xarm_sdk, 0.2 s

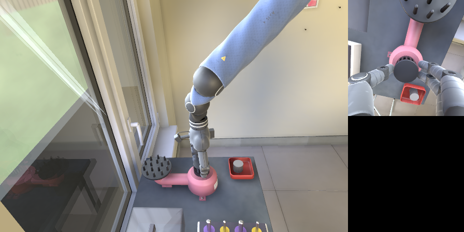R 732 -487 887, 0 0 -100, 19 -98 0, 58, tips 0 -41 176, 15 40 178, -15 40 178. Base. Camera 701 138 1510, 14 -83 -54, -99 -10 -11
arm.set_servo_cartesian([731.9, -486.5, 886.8, -179.8, -0.2, 10.9])
arm.set_gripper_position(326)
arm.move_thumb(0.0, -40.8, 176.1)
arm.move_index(15.2, 39.9, 177.7)
arm.move_middle(-15.2, 40.2, 177.7)
base.move(0.0, 0.0, 0.0)

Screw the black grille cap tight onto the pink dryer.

arm.set_servo_cartesian([732.0, -485.3, 886.3, -179.7, -0.1, 28.3])
arm.set_gripper_position(289)
arm.move_thumb(0.0, -39.3, 176.0)
arm.move_index(15.2, 35.6, 177.8)
arm.move_middle(-15.2, 36.1, 177.9)
